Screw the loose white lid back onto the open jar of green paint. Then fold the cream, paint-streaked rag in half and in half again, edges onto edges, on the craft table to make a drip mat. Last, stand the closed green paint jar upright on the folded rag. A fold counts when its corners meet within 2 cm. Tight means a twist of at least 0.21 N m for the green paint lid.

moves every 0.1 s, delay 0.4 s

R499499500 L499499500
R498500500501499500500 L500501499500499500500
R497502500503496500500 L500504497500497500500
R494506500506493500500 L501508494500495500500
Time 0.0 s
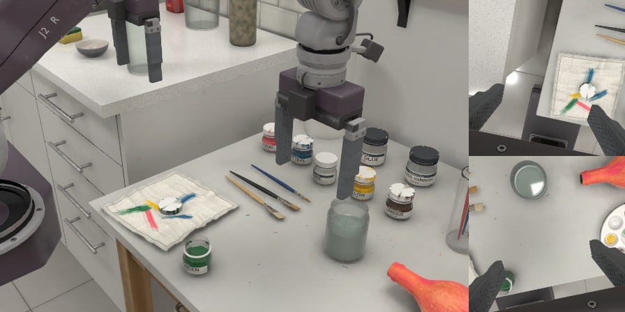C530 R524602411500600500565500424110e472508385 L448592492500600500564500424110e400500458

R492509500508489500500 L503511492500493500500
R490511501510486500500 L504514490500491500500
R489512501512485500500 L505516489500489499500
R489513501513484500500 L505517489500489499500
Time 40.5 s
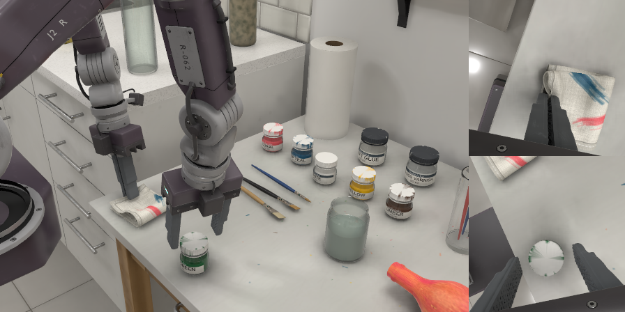C530 R479638420486596526589500546067e472512392 L443651469514598487574480435025e417523468

R499504501500500499460 L488476505501500501500
R499502500500500500490 L479469507
R499502500500500500490 L470468510502500502500
R499501500500500500490 L464471512502500503500
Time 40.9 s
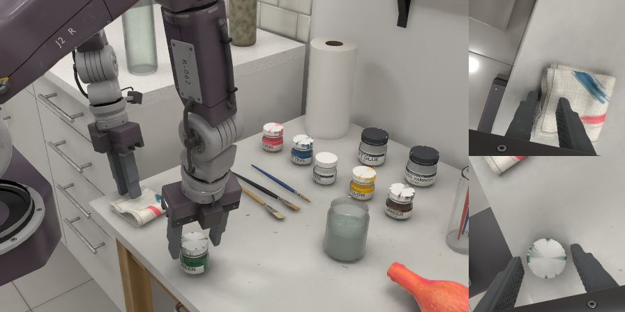C530 R478643420486595526589500546049e475516393 L442649470515598486574480435026e415520468

R499499501 L466478510
R498496501 L473485507501500502500
R498490502 L484493503
R497485501
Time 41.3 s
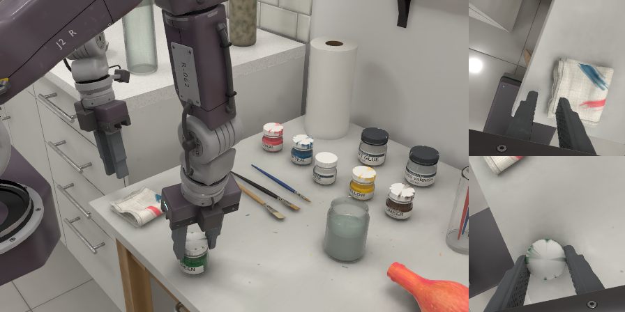C530 R478643420486595527589500546046e475516393 L433636474514598489574482435026e404508467

R497487501
R498490500
hold
R499498500
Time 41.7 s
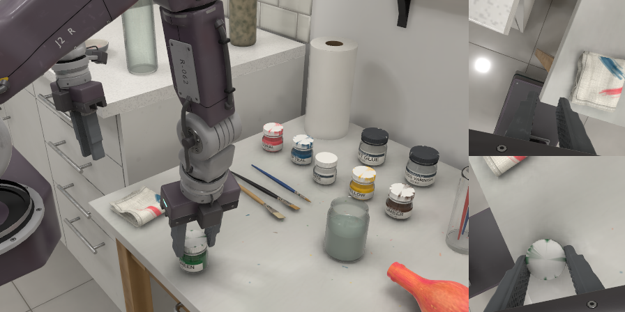C530 R478641420487595527589500546046e473513393 L424631476512599490574484435026e399504467

hold
L499499500
hold
hold
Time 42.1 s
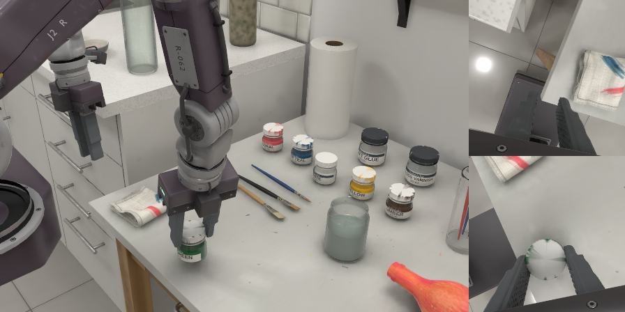C530 R478638421486595527589500546046e471511392 L424631476511599490574485435026e399504467

R494495508
R488491518
R481486529
R476483538
R473486543
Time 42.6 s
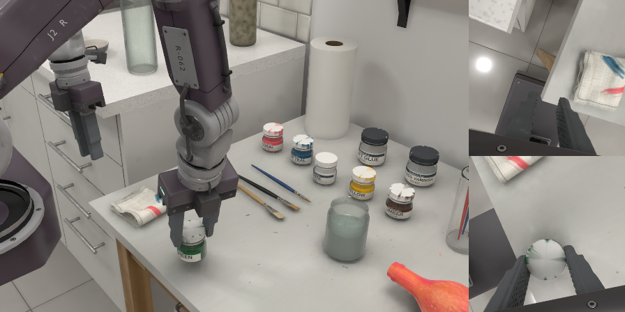C530 R477637422486595527589500546046e470511393 L424631476511599490574485435026e399504467

R472491544
R472496544
R472501544
R474505542
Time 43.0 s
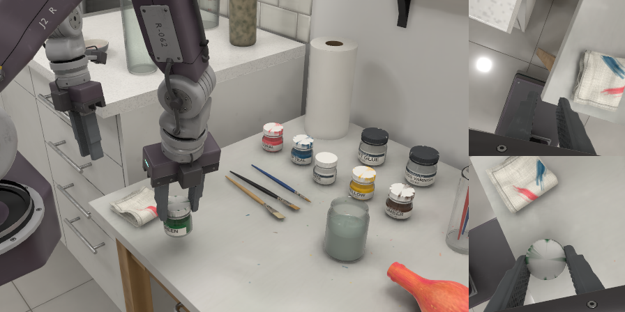C530 R468632437487596526589500546046e460508400 L423631476511599490574485435026e399504467

R477507538
R483513528
R489518517
R495518508
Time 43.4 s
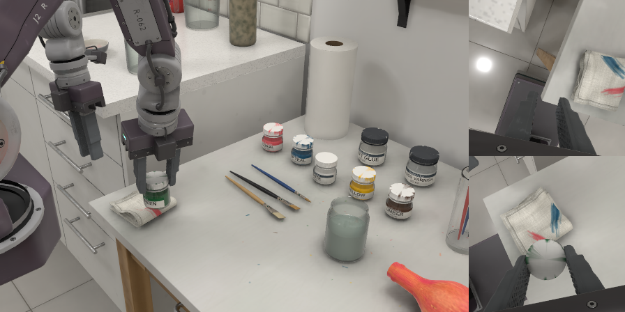C530 R456632455487596526589500546046e451511410 L423631477511599490574485435026e399504467

R499516502
R500511500
R500507499500500500529
hold
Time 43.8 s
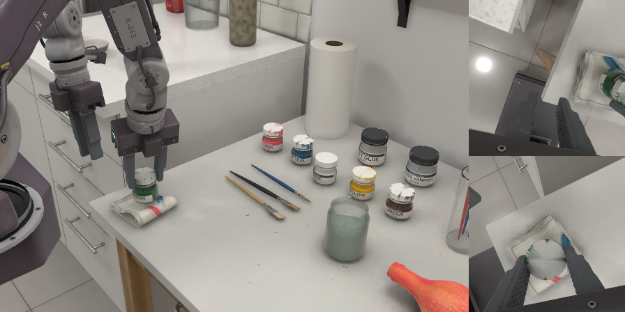C530 R451639463487596526589500546046e448518417 L423631477511599490574485435026e399504467

hold
hold
hold
hold
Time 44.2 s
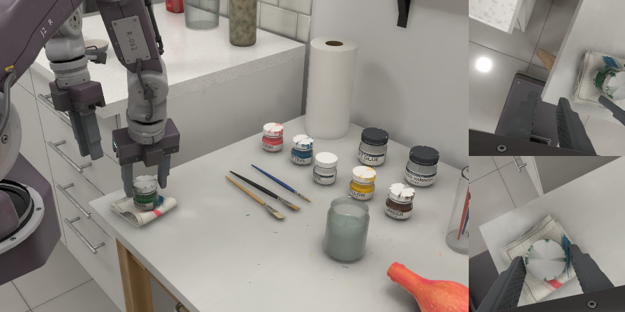C530 R451643464486596526589500546075e449521419 L423631477511599490574485435026e399504467

hold
R500495498
R501489496
R503480493
R505474488
R509471483
R512472477
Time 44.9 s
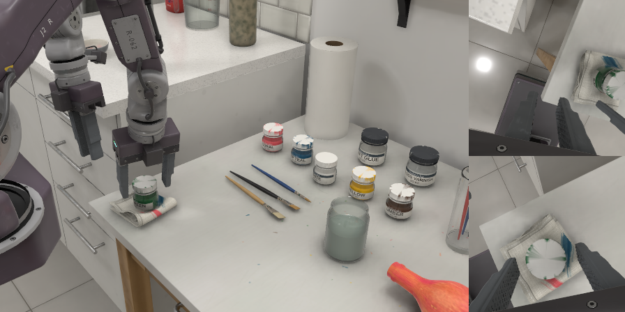C530 R452641463487596526589500546075e449519418 L423631477511599490574485435026e399504467

R514474473
R516476471
R513482476
R508489484
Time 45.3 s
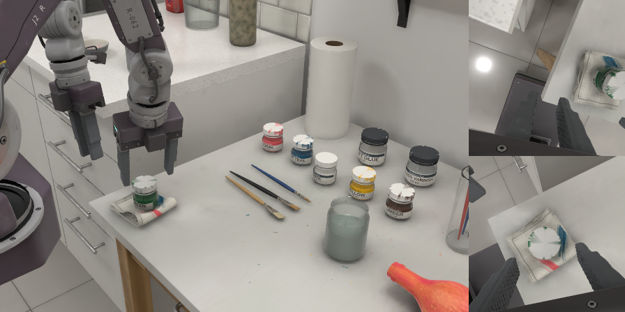C530 R455629457487595527589500546075e449509409 L423631477511599489574484435026e399504467

R503495492
R501498497
hold
hold
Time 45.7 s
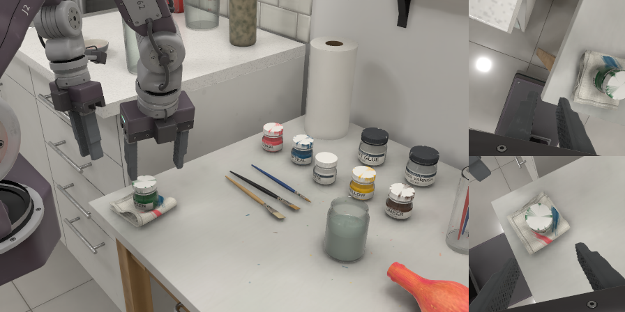C530 R460622448486595527589500546075e451503401 L424631476511599490574485435026e399504467

hold
hold
hold
hold
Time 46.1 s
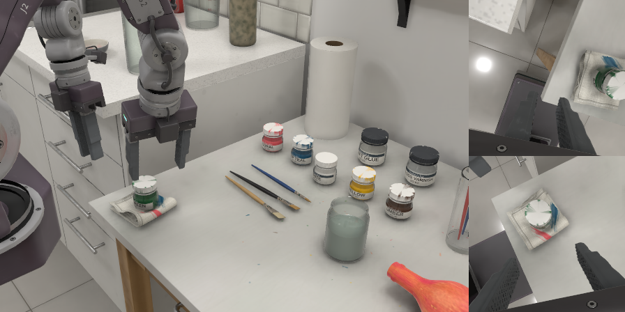C530 R461621447486596526589500546075e451502400 L423631477511599490574485435026e399504467

hold
hold
hold
hold
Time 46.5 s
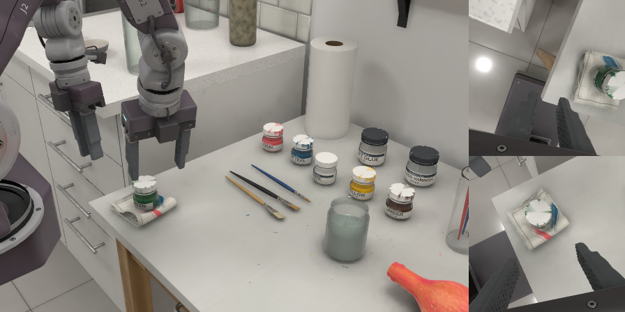C530 R461621447486596526589500546075e451502400 L423631477511599490574485435026e399504467

hold
hold
hold
hold
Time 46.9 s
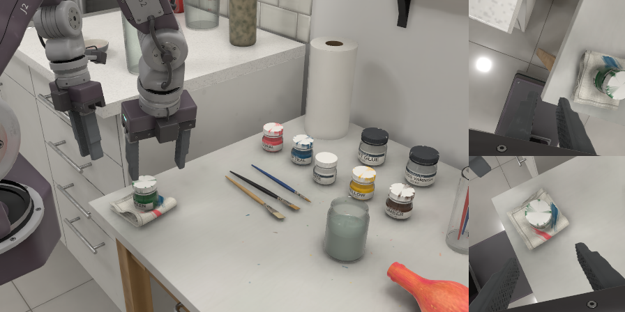C530 R461621447486596526589500546075e451502400 L423631477511599490574485435026e399504467

done
